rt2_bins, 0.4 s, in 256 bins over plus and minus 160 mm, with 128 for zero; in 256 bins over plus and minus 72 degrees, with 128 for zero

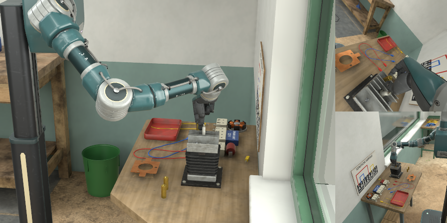R 524 -98 179, 0 0 -100, -22 98 0, 6, tips 15 32 124, 16 62 126, 7 45 63, -10 41 56, -22 42 51. Base. Camera 475 -1678 829, -3 93 -36, 100 4 0

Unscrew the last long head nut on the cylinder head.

0 128 127 129 127 128 43 236 128 128 128 128 129 127 128 128 128 128 128 128 128 128 128 128 128 128
